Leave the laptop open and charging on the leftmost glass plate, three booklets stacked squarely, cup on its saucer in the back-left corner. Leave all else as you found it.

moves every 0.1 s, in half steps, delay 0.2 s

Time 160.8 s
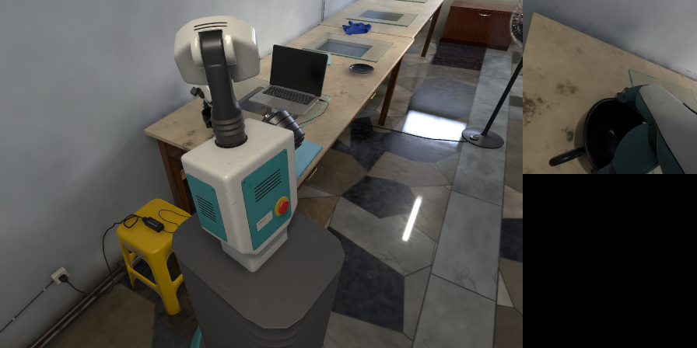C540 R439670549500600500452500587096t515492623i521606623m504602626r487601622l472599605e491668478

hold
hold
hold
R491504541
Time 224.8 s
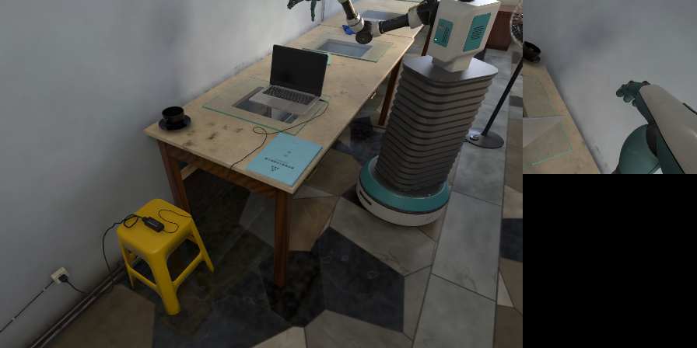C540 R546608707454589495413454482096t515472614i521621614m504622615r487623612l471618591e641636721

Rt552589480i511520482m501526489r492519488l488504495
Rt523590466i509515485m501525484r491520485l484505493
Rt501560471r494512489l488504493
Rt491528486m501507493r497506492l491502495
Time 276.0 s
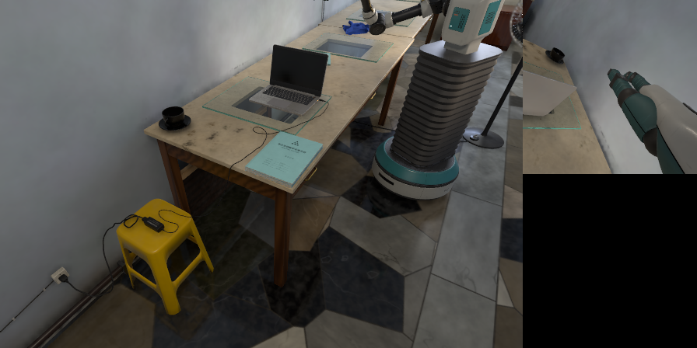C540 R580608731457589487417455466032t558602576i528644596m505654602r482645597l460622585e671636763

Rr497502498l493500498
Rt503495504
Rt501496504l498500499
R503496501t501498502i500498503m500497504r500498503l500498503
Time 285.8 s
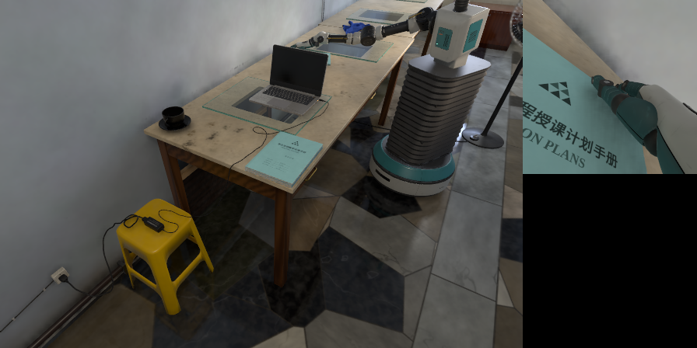C540 R555705817462592506409462514018t569588587i530618617m506625623r481617618l457599602e671662781

R558498457i500496501
R564498452i500495502r501496502
R568498450i500494502r501495502
R570498449i501495502r501496502
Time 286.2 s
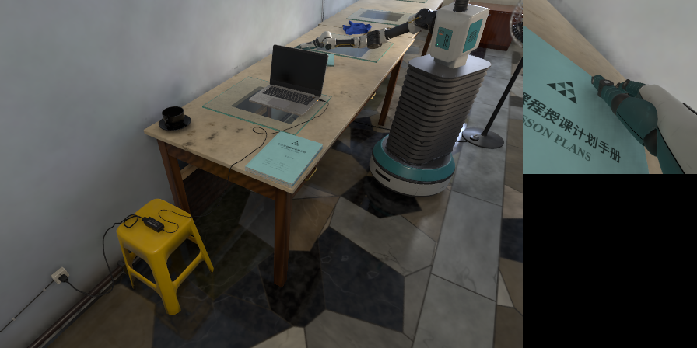C540 R562705811462592506409462515019t569588587i530620616m506624624r480619617l457599602e683667791

R558498457
R535498473i501496502
hold
Rm500499501
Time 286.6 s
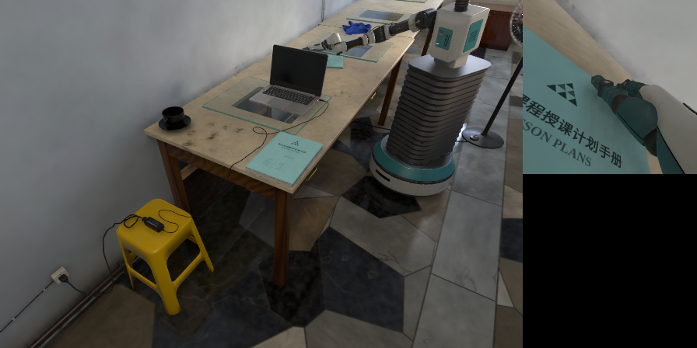C540 R575705802462592506409462515017t569588587i530616617m505625623r481615619l457599602e695662804

Rr501499500
Ri501498501m500498501r501500500
R504498500
R504500500e501512487
Ri500498501e502516477
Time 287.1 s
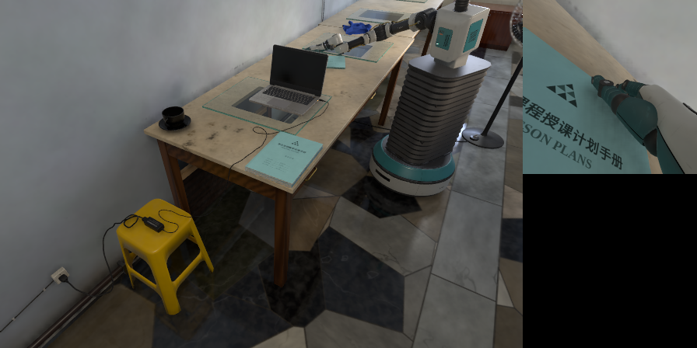C540 R576705801462592506409462515017t569588587i530615617m505625624r482616619l457599602e696660806

Rr499500500e501516468
Rm501497501e501512464
Re499506461
Re499500461
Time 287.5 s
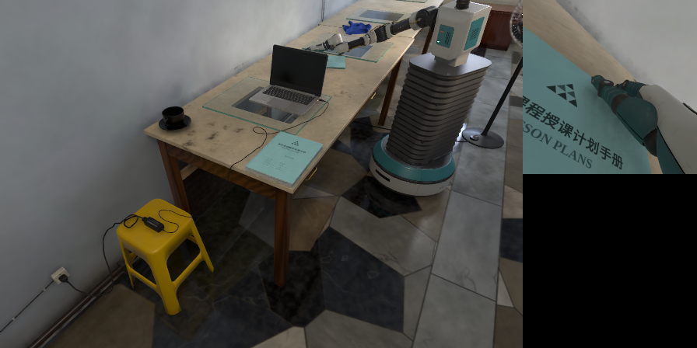C540 R576705801462592506409462515017t569588587i530616617m505625624r482616619l457599602e697662803

Rm500497502e497494462
R504498500i500499501e495492465
Re495490473
R504498500e494492480
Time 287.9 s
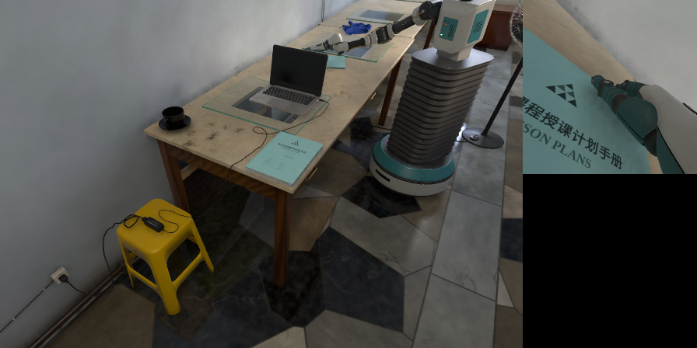C540 R576705801462592506409462515017t569588587i530616617m506624624r481616619l457599602e697662796

hold
hold
hold
hold
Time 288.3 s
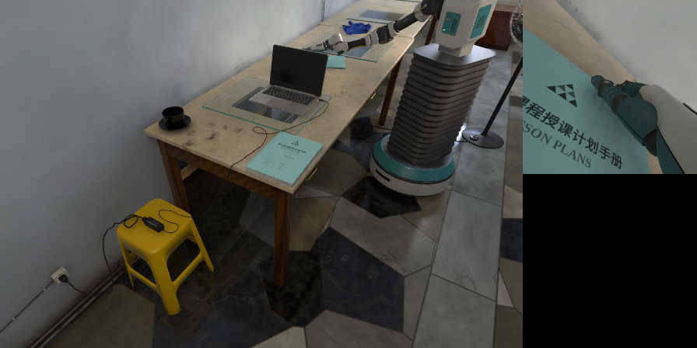C540 R576705801462592506409462514017t569588587i530616618m505624624r481616619l457599602e697660792

Ri500498500
hold
R507496496
R531496478m501497501
R559496458
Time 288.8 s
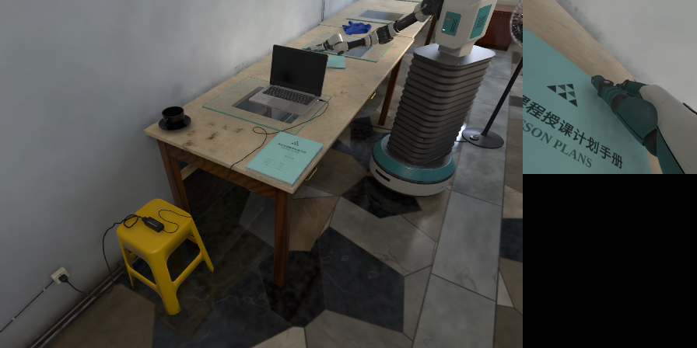C540 R576705800462592506409462515017t569588587i530616617m505624624r481616619l457599602e697660792

R576498445i500496502
R580496443i501495502m500496501
R579498441
R577498442i501496502
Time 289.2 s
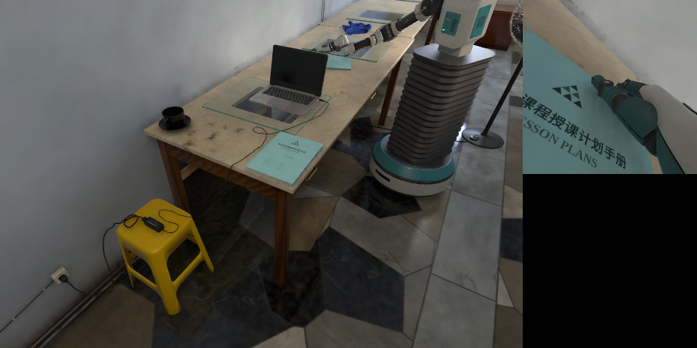C540 R586705793462592506409461515018t569588587i530617616m506624624r480617618l457599602e705659799

R577498442r501499500
R577496442
R575498443
R576498440500498496500m500498502
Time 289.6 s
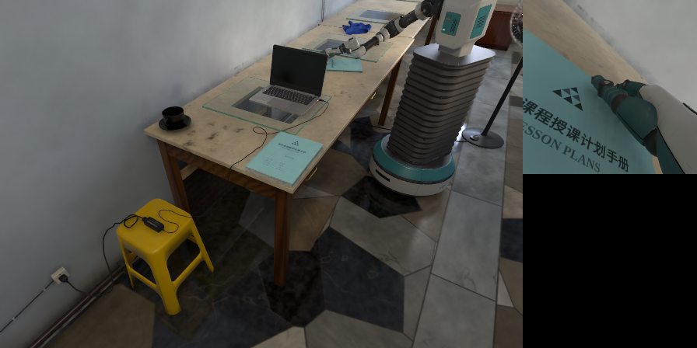C540 R603705781462592506409461515016t569588587i530616617m506623624r481616618l457599602e716654808

R576498440r500499501
R576498440
R575498443i500498501
R577500442
